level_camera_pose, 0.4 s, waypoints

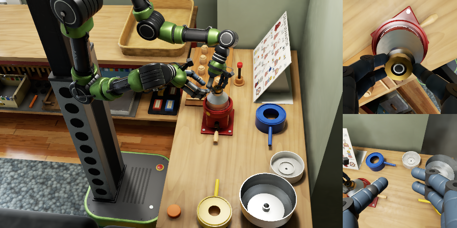R 29 977 1071, 76 64 8, 11 0 -99, 34, tips 0 -26 145, 12 25 147, -12 25 147. L 100 1222 1334, 1 100 1, -74 1 -68, 33, tips 0 25 145, 12 -25 146, -12 -25 146. Base. Camera 2190, -6 72 70, 100 9 0
R507744518576564508511500401034t500500500i500500500m500500500 L525806583501600501426501432033t500500500i500500500m500500500 B500500500

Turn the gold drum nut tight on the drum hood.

L525805584500600502496502400045t500506500i500495500m500494500
